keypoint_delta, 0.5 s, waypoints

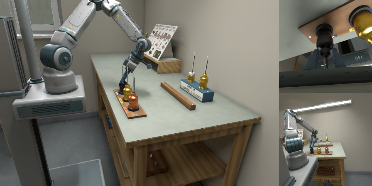R -86 333 993, -50 87 4, -6 1 -100, 34. Base. Camera 432, 1 39 92, 100 -2 0

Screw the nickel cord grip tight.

R465499559523500350618499418 B500500500
